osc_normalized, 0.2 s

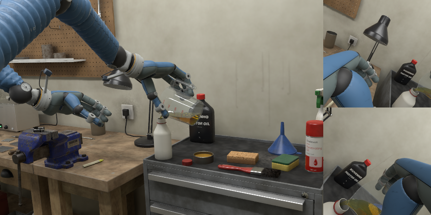R 987 -147 236, 30 -38 -87, 93 -9 36, 105, tips 27 7 198, 37 138 200, 7 138 200, -22 133 194. L 831 104 191, 39 -73 -56, -88 -47 0, 100, tips 26 -12 198, 37 -138 200, 7 -138 200, -22 -139 194. Camera -217 -908 490, 81 55 -19, 55 -83 -6

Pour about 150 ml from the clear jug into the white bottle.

[0.001, 0.004, 0.001, -0.009, -0.007, 0.000, -0.18, 0.000, 0.000, 0.000, 0.000, 0.000, 0.000, 0.000, 0.000, 0.000, 0.000, 0.000, 0.000, 0.000, 0.000, 0.000, 0.000, 0.000, 0.000, -0.30, 0.000, 0.000, 0.000, 0.000, 0.000, 0.000, 0.000, 0.000, 0.000, 0.000, 0.000, 0.000]
